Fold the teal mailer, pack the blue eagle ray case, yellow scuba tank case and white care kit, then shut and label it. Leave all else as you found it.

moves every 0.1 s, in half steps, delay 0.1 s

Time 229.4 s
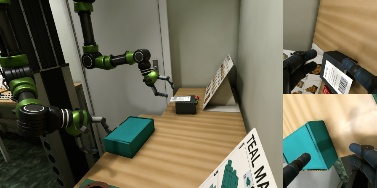C518 R452585385541586530435551443066t500458645i512541647m488541646e368523425 L531572467574562475439578511042t500530646i512470647m488471646e422523516

L535496521t500495500i500505500m500505500
Lt500498500m500501500
L501498502501500497500t500494498i500504499m500504499
Lt500498500i500502500m500501500
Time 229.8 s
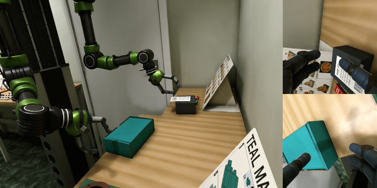C518 R452585385541586530435551443066t500458645i512541647m488541646e368523425 L538571470578558475445581518031t500524646i512476647m488476646e425523515

Lt500497499i500503499m500502499
Lt500501501i500502500m500501501
Lt500498500m500501500 B493499501
Lt500494498i500504499m500504499 B479497502
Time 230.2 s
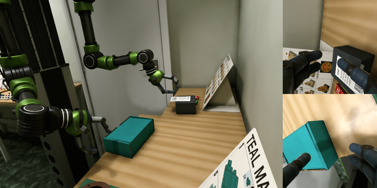C518 R452585385541586530435551443066t500458645i512541647m488541646e368523425 L538571470578557475445582518026t500522645i512479646m488478646e425523515

Lt500501500i500500501m500501500 B463495504
B452493505
L485490505i500498501 B450492506
B456493505
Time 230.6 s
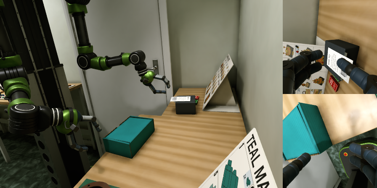C518 R438585392541586531436551442066t500458645i512541647m488541646e356523431 L523571478578558476445582517025t500521645i512479647m488479646e411523521

B469495504
B486498501
hold
hold
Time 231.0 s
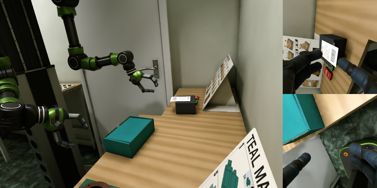C518 R427584397542586531437552442066t500458645i512541647m488541646e344523435 L511570484579557477446582516026t500522645i512479647m488479646e399523525

hold
hold
hold
hold
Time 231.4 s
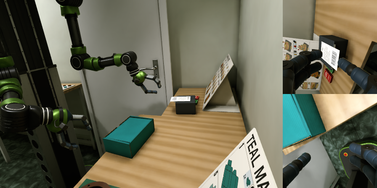C518 R429585396541586531437551442066t500458645i512541647m488541646e345523435 L514572483578558477445582516026t500522645i512479647m488479646e399523525

hold
hold
hold
hold
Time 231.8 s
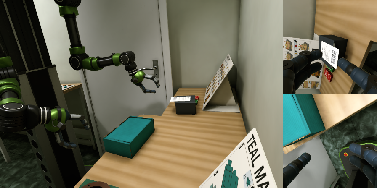C518 R428585396541586531437551442066t500458645i512541647m488541646e344523435 L513571483579557477445582516026t500522645i512479647m488479646e399523525

hold
hold
L514526515496500487500
L533558526492500475500
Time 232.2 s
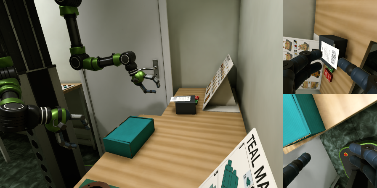C518 R428585396541586531437551442066t500458645i512541647m488541646e344523435 L514572483579556477446583516026t500522645i512479647m488479646e399523525

L547582537490500465500
L550584538489502463500
L550578533488502461500
L549568527489500463500
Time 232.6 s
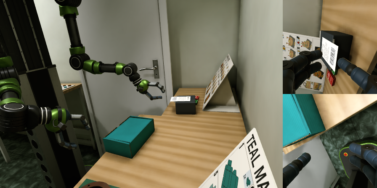C518 R429585396541586531437551442066t500458645i512541647m488541646e344523435 L522584488588540473462592511026t500522645i512479647m488479646e399523525

L546550517490498467500
L544534507493498472500
L541520498494500478500
L537512493497500484500
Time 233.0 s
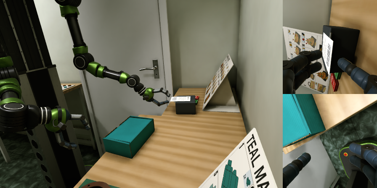C518 R429585396541586531437551442066t500458645i512541647m488541646e344523435 L531593491594520472481598505026t500522645i512479647m488479646e408523522

L526504494
hold
hold
hold
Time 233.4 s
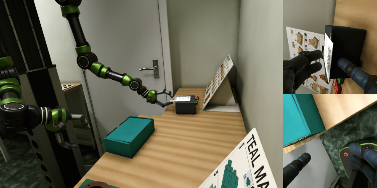C518 R429585396541586531437551442066t500458645i512541647m488541646e344523435 L535593490595516472485599505026t500522645i512479647m488479646e412523522

hold
hold
Lt500496500i500506499m500504500
hold
Lt500496500m500504500
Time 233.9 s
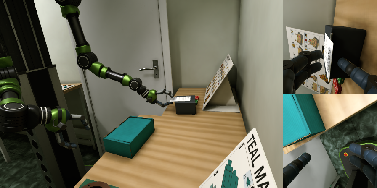C518 R429585396541586531437551442066t500458645i512541647m488541646e344523435 L534593490595516472485599505025t500522645i512480647m488480646e412523522

Lt500496500i500505500m500504500
Lt500496500i500504500m500504500
Lt500496500i500504500m500504500
Lt500496500i500505500m500505500
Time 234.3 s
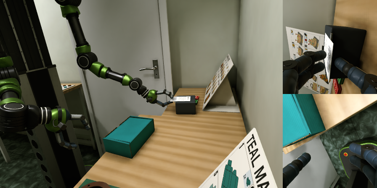C518 R429585396541586531437551442066t500458645i512541647m488541646e344523435 L534593490595516472485599505014t500516645i512486646m488485646e412523522

Lt500496500m500505500
Lt500496500i500504500m500505500
Lt500496500i500505500m500505500
Lt500496500i500505500m500505500
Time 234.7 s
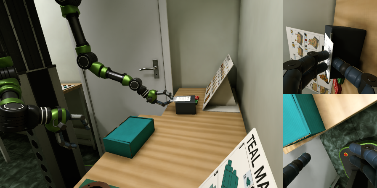C518 R429585396541586531437551442066t500458645i512541647m488541646e344523435 L534593490595516472485599505004t500511645i512491646m488490647e412523522

Lt500496500m500504500
Lt500499500i500501500m500501500
Lt500495498i500505498m500504498
Lt500490495i500509496m500508496
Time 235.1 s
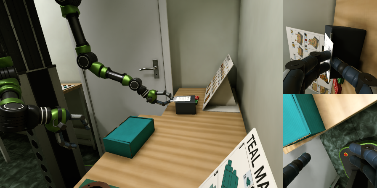C518 R429585396541586531437551442066t500458645i512541647m488541646e344523435 L534593490595516472485599505000t500509646i512494647m488493647e412523522

Lt500486492i500512494m500511494
Lt500487493
Lt500487493m500511495
L493496504i500512495
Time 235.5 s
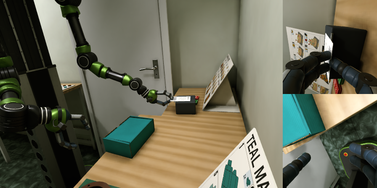C518 R429585396541586531437551442066t500458645i512541647m488541646e344523435 L535593490595516472485599505000t500507644i512495646m488495646e412523521

L487488504500500504500t500487494
L477476507502500508500
L470462510503500510500
L467446510504500507500
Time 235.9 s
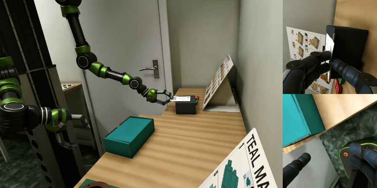C518 R429585396541586531437551442066t500458645i512541647m488541646e344523435 L534592490594518472483598505000t500507644i512495647m488495646e410523522

L475432508503500505500
L480422505
L485414505t500490495i500511494m500509496
L487426504t500488494i500513493m500510495
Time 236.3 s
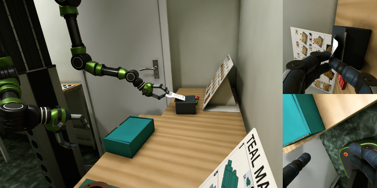C518 R428585396541586531437551442066t500458645i512541647m488541646e344523435 L529581492593522472479598507000t500507644i512495647m488495646e401523524

L492452502
Li500512494
L498494501t500492497i500509496m500507497
hold
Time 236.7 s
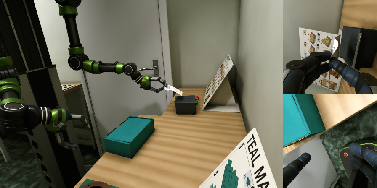C518 R429585396541586531437551442066t500458645i512541647m488541646e344523435 L527572492593522472479597507000t500507644i512495646m488495646e397523525

hold
L474490470499502498500
L448480439498504496500
L426478414498508496500
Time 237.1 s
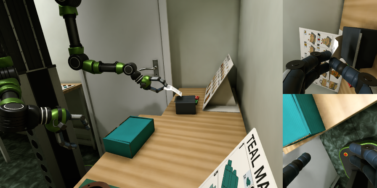C518 R429585396541586531437551442066t500458645i512541647m488541646e344523435 L526571490593522471479598507000t500507645i512495647m488495646e394523526

L421480407498508496500
L419486408499510498500t500490495i500510495m500508496
L421490407499510498500t500489495i500511495m500509496
L421494407500510500500t500488494i500512494m500510496
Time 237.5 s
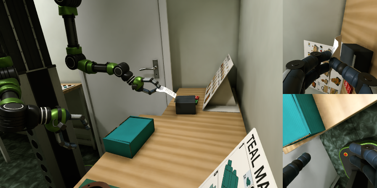C518 R428585396541586531437551442066t500458645i512541647m488541646e344523435 L514569476592520468481598507000t500507645i512495647m488495646e390522530

L421498407500510500500m500510495
L419500408500510500500
L419500408500510500500
L418502409498510501500
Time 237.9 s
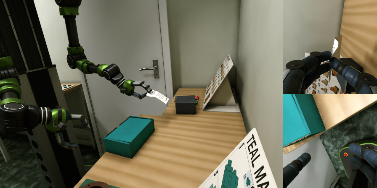C518 R429585396541586531437551442066t500458645i512541647m488541646e344523435 L500568459591520463481598508000t500507644i512495647m488495646e391522535

L418502409498510501500
L418506411500510500500
L418508411500510500500
L418512411500510500500
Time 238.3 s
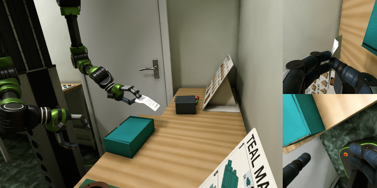C518 R429585396541586531437551442066t500458645i512541647m488541646e344523435 L486569443589520459481598508000t500507644i512495647m488495646e396522537

L418514409501508502500
L417518412501508502500
L422520418502506504500
L445516442
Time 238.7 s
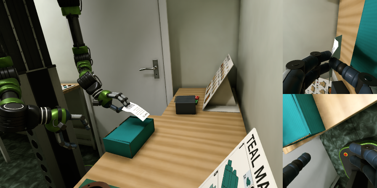C518 R429585396541586531437551442066t500458645i512541647m488541646e344523435 L471572426586521454482598510000t500507644i512495647m488495646e402523529

L472508471501504502500
L490504494
Lt500493497i500510495m500506497
hold
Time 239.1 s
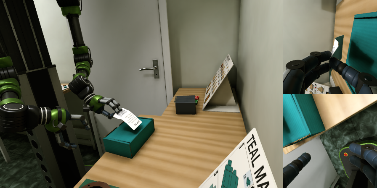C518 R429585396541586531437551442066t500458645i512541647m488541646e344523435 L465574420585522453481598511000t500507644i512495647m488495646e403523526

R505496502 L499500503
R534480497498498501500 L501510502
R568462493497496504500 L503524501
R595446489495494504500 L504534500
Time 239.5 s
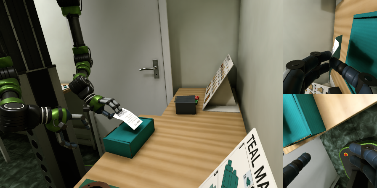C518 R432583396540586531437551441066t500458645i512541647m488541646e346523432 L465575420585522453481598511000t500507644i512495646m488495646e403523526

R605444491496494506500 L504538500
R607444496494494505500 L499538503503500505500
R609448500494494505500 L492534506505500511500
R609454509492492506500 L487530509510500520500
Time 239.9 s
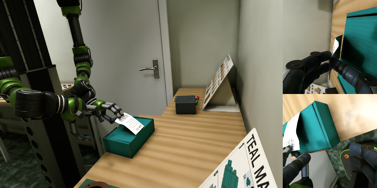C518 R447576394536588530437547438066t500458645i512541647m488541646e353523425 L466580420585523453480597511000t500507644i512495646m488495646e404523524

R611466517491492509500 L487528509516500528500
R608490534487490511500 L490522507519500533500
R604512549485490514500 L493516504519500535500
R591536562483488515500 L495510503513500527500
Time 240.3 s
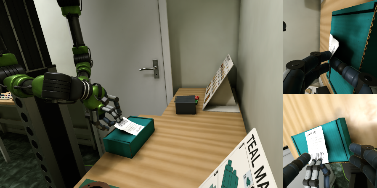C518 R466570396530592527438540433066t500458645i512541647m488541646e366521417 L464586421581538455467592519000t500507644i512495646m488495646e404523523

R577550571483488515500 L496504502507500514500
R561552579487492509500
R549548581
R534544566
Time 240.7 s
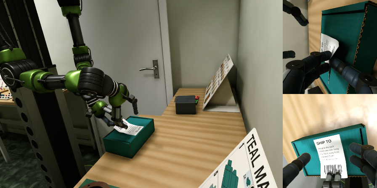C518 R481578407520596520440528425066t500458645i512541647m488541646e379518415 L464588421576550458456587524000t500507644i512495646m488495646e405523521

R523542547
R511540526
R503536512500500500500
R500530504
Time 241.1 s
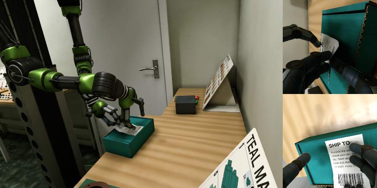C518 R486585417519596519440527425066t500458645i512541647m488541646e384517417 L464588422576550458456587524000t500507644i512495646m488494646e405523521

R498524501
R498516501
Rm500501501
Lt500492496i500510495m500508497
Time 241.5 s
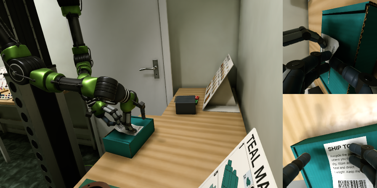C518 R486589417519596518439526425065t500458645i512540646m488540646e385516417 L464587422576550458457587524000t500507645i512495646m488494646e405523521

Lt500490495i500511494m500509496
Ri500502501m500503502 Lt500492496i500510495m500508497
Lt500492497m500507497
R497516504
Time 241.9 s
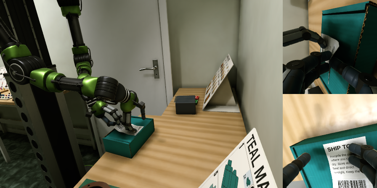C518 R486589417519597517439525425064t500458645i512540646m488539646e385516417 L464588422576550458457587524000t500507644i512495646m488495646e405523521

R496522502i500503501m500504502
hold
Ri500503502m500505502
R497522504503498496500i500504502 Lt500490495i500511494m500509496
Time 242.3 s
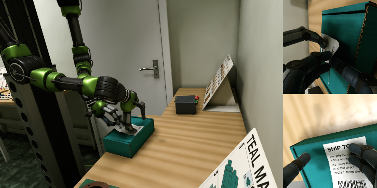C518 R486589417518597517439525425064t500458645i512539646m488539646e386516417 L464587422576550458457587524000t500508645i512495646m488495646e405523521

Ri500505502m500506502 Lt500488495i500512494m500510496
Rm500507502 Lt500488494
Lt500491496i500509496m500508497
R496526502i500505501m500507502 L499496503t500497499i500503499m500503499
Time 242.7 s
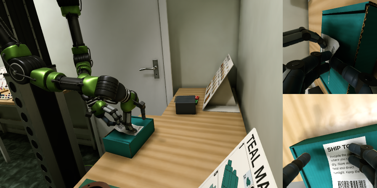C518 R486589417518597516439524424064t500458645i512540646m488539646e386516417 L464587422576550458457587524000t500507645i512495646m488495646e405523521

R496528502i500506501m500508502 L499494503t500501500i500499500m500499500
R495530503 L499490503t500502500i500498500m500498500
R495530503 L500490500t500499499i500500499m500500499
Ri500507502m500509502 L500488500t500500499i500499500m500499500
